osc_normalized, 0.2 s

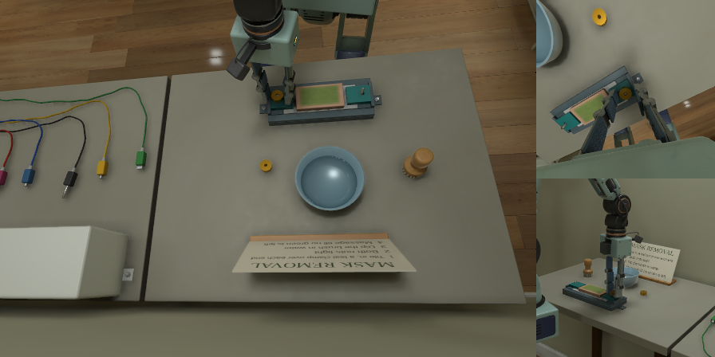R 364 8 61, 0 0 -100, 0 -100 0, 36. Base. Camera 706 162 594, -27 -21 -94, -27 95 -14

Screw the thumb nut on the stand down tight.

[0.000, 0.000, 0.000, 0.000, -0.003, 0.644, 0.48, 0.000, 0.000, 0.000]
